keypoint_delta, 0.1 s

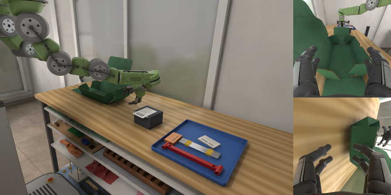R -99 438 1127, -58 67 46, -53 -74 41, 55, tips 19 -35 146, 18 36 146, -18 35 147, -18 -35 146. L -430 381 1414, 74 20 -65, -66 0 -75, 126, tips 19 72 147, 18 -72 147, -18 -72 147, -18 72 147. Base. Camera 508, 1 36 93, 100 -3 0

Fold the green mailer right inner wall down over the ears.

R502501499502503498497496502t500500500i500500500m500500500r500500500 L502500499500500500500500499t500499500i500499500m500500500r500500500
